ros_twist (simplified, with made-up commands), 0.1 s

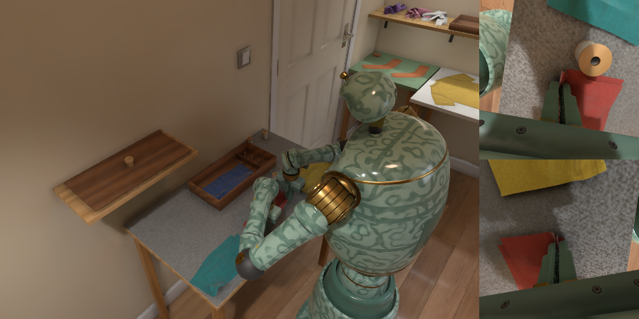R 382 -30 17, 0 0 -100, -100 -9 0, 3. L 357 161 16, -1 0 -100, 99 11 -1, 4. Base. Camera -203 892 1106, 53 -57 -63, -75 -67 -3

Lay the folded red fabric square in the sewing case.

right_twist: {linear: {x: 0.002, y: 0.000, z: 0.014}, angular: {x: 0.00, y: 0.00, z: 0.00}}
right_gripper: {position: 0.002}
left_twist: {linear: {x: 0.007, y: 0.001, z: 0.019}, angular: {x: 0.00, y: 0.00, z: 0.00}}
left_gripper: {position: 0.004}
cmd_vel: {linear: {x: 0.000, y: 0.000}, angular: {z: 0.00}}
